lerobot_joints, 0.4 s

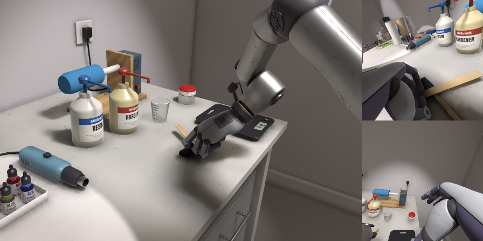R joints -19 2 123 -95 10 107, 517 -108 387, 32 41 -86, 95 -7 32, 106, tips 16 -12 136, 28 115 137, 5 116 138, -18 116 134. L joints -16 57 88 103 -65 -20, 567 175 4, 33 3 -94, -8 -100 -5, 0, tips 17 -37 113, 24 -64 115, 6 -32 88, -11 -28 78. Camera -31 758 493, 69 -59 -43, -63 -78 6
{"right_j1.pos": -18.8, "right_j2.pos": 2.2, "right_j3.pos": 123.4, "right_j4.pos": -95.4, "right_j5.pos": 10.1, "right_j6.pos": 107.3, "right_grip.pos": 100, "right_thumb_x.pos": 16.4, "right_thumb_y.pos": -12.1, "right_thumb_z.pos": 135.7, "right_index_x.pos": 28.4, "right_index_y.pos": 114.7, "right_index_z.pos": 137.3, "right_middle_x.pos": 5.5, "right_middle_y.pos": 115.8, "right_middle_z.pos": 137.9, "right_ring_x.pos": -17.6, "right_ring_y.pos": 115.8, "right_ring_z.pos": 133.9, "left_j1.pos": -15.8, "left_j2.pos": 57.4, "left_j3.pos": 88.1, "left_j4.pos": 103.0, "left_j5.pos": -64.9, "left_j6.pos": -20.4, "left_grip.pos": 0, "left_thumb_x.pos": 17.3, "left_thumb_y.pos": -36.6, "left_thumb_z.pos": 113.1, "left_index_x.pos": 24.2, "left_index_y.pos": -63.8, "left_index_z.pos": 114.5, "left_middle_x.pos": 5.5, "left_middle_y.pos": -32.1, "left_middle_z.pos": 87.9, "left_ring_x.pos": -10.8, "left_ring_y.pos": -27.7, "left_ring_z.pos": 77.9}

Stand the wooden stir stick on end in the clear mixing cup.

{"right_j1.pos": -18.8, "right_j2.pos": 2.2, "right_j3.pos": 123.4, "right_j4.pos": -95.4, "right_j5.pos": 10.1, "right_j6.pos": 107.3, "right_grip.pos": 100, "right_thumb_x.pos": 16.4, "right_thumb_y.pos": -12.1, "right_thumb_z.pos": 135.7, "right_index_x.pos": 28.4, "right_index_y.pos": 114.7, "right_index_z.pos": 137.3, "right_middle_x.pos": 5.5, "right_middle_y.pos": 115.7, "right_middle_z.pos": 137.9, "right_ring_x.pos": -17.6, "right_ring_y.pos": 115.8, "right_ring_z.pos": 133.9, "left_j1.pos": -15.9, "left_j2.pos": 57.0, "left_j3.pos": 88.2, "left_j4.pos": 103.3, "left_j5.pos": -65.0, "left_j6.pos": -20.8, "left_grip.pos": 0, "left_thumb_x.pos": 18.3, "left_thumb_y.pos": -47.1, "left_thumb_z.pos": 107.3, "left_index_x.pos": 23.2, "left_index_y.pos": -51.8, "left_index_z.pos": 105.6, "left_middle_x.pos": 5.5, "left_middle_y.pos": -30.7, "left_middle_z.pos": 81.3, "left_ring_x.pos": -10.9, "left_ring_y.pos": -27.5, "left_ring_z.pos": 71.2}
